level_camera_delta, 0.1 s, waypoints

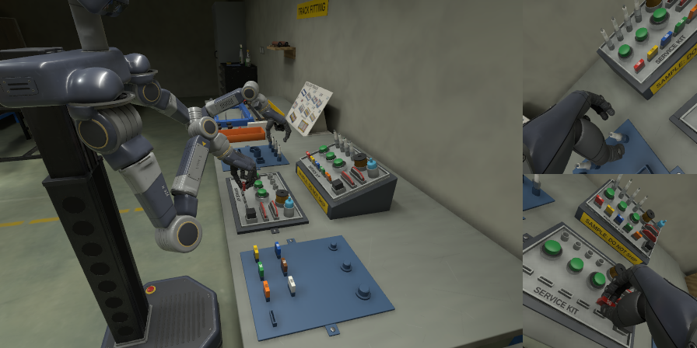R -66 460 790, 0 100 -1, 98 0 21, 4, tips 15 37 124, 23 57 125, 6 55 126, -10 42 56, -22 42 51. L 66 423 1125, 0 100 0, -100 0 -3, 51, tips 15 -14 125, 24 -79 125, 6 -80 126, -10 -41 66, -21 -39 60. Base. Camera 544, -1 47 88, 100 1 0

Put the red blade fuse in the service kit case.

R480506600500500499496t501516494i499492497m499491496r500500500l500500500 L499505561500499500501t500500500i500500500m500500500r500500498l499500500 B500500500
